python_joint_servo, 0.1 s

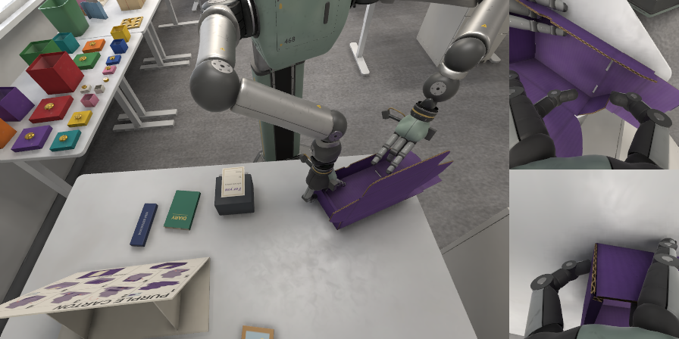R joints 99 22 -123 103 -61 -2 63, 498 -118 809, 5 -4 -100, -28 96 -5, 6, tips 0 -12 129, 23 95 136, 0 12 131, -23 98 133. L joints 88 50 -96 115 -60 -3 87, 512 126 897, 16 -37 -92, -37 84 -40, 44, tips 0 31 128, 23 -103 129, 0 -30 131, -23 -102 129. Torso joints 714. Base. Camera 844 -374 1566, -57 11 -81, 33 94 -11
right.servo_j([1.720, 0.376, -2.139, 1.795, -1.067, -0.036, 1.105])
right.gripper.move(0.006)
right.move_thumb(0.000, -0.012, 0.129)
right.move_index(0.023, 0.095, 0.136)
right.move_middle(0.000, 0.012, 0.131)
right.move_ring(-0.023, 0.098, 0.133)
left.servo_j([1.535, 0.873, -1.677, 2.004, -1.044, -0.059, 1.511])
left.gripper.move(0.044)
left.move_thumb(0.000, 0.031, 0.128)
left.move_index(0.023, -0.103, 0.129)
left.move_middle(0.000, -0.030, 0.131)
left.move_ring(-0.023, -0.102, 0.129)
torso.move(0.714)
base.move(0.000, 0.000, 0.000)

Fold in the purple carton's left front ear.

right.servo_j([1.722, 0.354, -2.145, 1.788, -1.088, -0.036, 1.115])
right.gripper.move(0.000)
right.move_thumb(0.000, 0.000, 0.122)
right.move_index(0.023, 0.089, 0.140)
right.move_middle(0.000, -0.007, 0.118)
right.move_ring(-0.023, 0.090, 0.139)
left.servo_j([1.562, 0.903, -1.692, 2.101, -1.063, -0.133, 1.715])
left.move_thumb(0.000, 0.031, 0.129)
left.move_index(0.023, -0.103, 0.128)
torso.move(0.711)
